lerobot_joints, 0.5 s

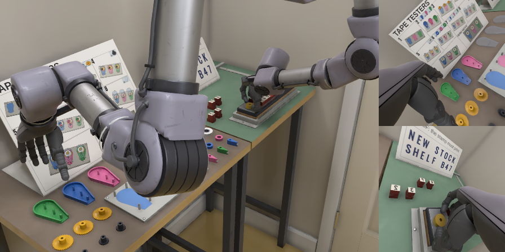R joints -21 3 87 -30 -36 53, 336 -342 45, 4 -2 -100, 86 -52 4, 18, tips 16 24 108, 23 69 110, 5 43 74, -11 40 66, -27 37 59. L joints -20 22 118 23 -70 -2, 338 334 167, -19 1 -98, -96 21 19, 96, tips 15 12 123, 26 -105 124, 5 -106 125, -16 -106 122, -40 -102 103. Torso joints 684. Base. Camera -403 660 708, 61 -60 -51, -71 -71 -2
{"right_j1.pos": -20.7, "right_j2.pos": 3.2, "right_j3.pos": 87.4, "right_j4.pos": -30.4, "right_j5.pos": -36.3, "right_j6.pos": 53.0, "right_grip.pos": 18, "right_thumb_x.pos": 15.7, "right_thumb_y.pos": 23.6, "right_thumb_z.pos": 108.3, "right_index_x.pos": 22.9, "right_index_y.pos": 69.3, "right_index_z.pos": 109.6, "right_middle_x.pos": 5.0, "right_middle_y.pos": 43.3, "right_middle_z.pos": 73.5, "right_ring_x.pos": -11.3, "right_ring_y.pos": 40.1, "right_ring_z.pos": 65.8, "right_little_x.pos": -27.0, "right_little_y.pos": 37.5, "right_little_z.pos": 59.2, "left_j1.pos": -19.8, "left_j2.pos": 21.9, "left_j3.pos": 117.9, "left_j4.pos": 23.4, "left_j5.pos": -70.3, "left_j6.pos": -1.8, "left_grip.pos": 100, "left_thumb_x.pos": 15.0, "left_thumb_y.pos": 12.0, "left_thumb_z.pos": 123.1, "left_index_x.pos": 25.9, "left_index_y.pos": -105.4, "left_index_z.pos": 124.4, "left_middle_x.pos": 5.0, "left_middle_y.pos": -106.2, "left_middle_z.pos": 125.3, "left_ring_x.pos": -16.1, "left_ring_y.pos": -106.4, "left_ring_z.pos": 121.7, "left_little_x.pos": -39.7, "left_little_y.pos": -102.0, "left_little_z.pos": 103.2, "t1.pos": 683.6, "forward.pos": 0.0, "left.pos": 0.0, "turn_left.pos": 0.0}

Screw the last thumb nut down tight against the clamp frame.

{"right_j1.pos": -18.6, "right_j2.pos": 16.9, "right_j3.pos": 94.6, "right_j4.pos": 30.6, "right_j5.pos": -43.6, "right_j6.pos": -25.6, "right_grip.pos": 19, "right_thumb_x.pos": 15.8, "right_thumb_y.pos": 23.6, "right_thumb_z.pos": 108.3, "right_index_x.pos": 22.4, "right_index_y.pos": 69.4, "right_index_z.pos": 109.6, "right_middle_x.pos": 5.0, "right_middle_y.pos": 43.3, "right_middle_z.pos": 74.5, "right_ring_x.pos": -11.4, "right_ring_y.pos": 40.1, "right_ring_z.pos": 66.0, "right_little_x.pos": -27.3, "right_little_y.pos": 37.4, "right_little_z.pos": 59.5, "left_j1.pos": -19.8, "left_j2.pos": 21.9, "left_j3.pos": 117.9, "left_j4.pos": 23.3, "left_j5.pos": -70.3, "left_j6.pos": -1.9, "left_grip.pos": 100, "left_thumb_x.pos": 15.0, "left_thumb_y.pos": 12.0, "left_thumb_z.pos": 123.1, "left_index_x.pos": 25.9, "left_index_y.pos": -105.4, "left_index_z.pos": 124.4, "left_middle_x.pos": 5.0, "left_middle_y.pos": -106.2, "left_middle_z.pos": 125.3, "left_ring_x.pos": -16.1, "left_ring_y.pos": -106.4, "left_ring_z.pos": 121.7, "left_little_x.pos": -39.7, "left_little_y.pos": -102.0, "left_little_z.pos": 103.2, "t1.pos": 683.6, "forward.pos": 0.0, "left.pos": -0.1, "turn_left.pos": 0.0}
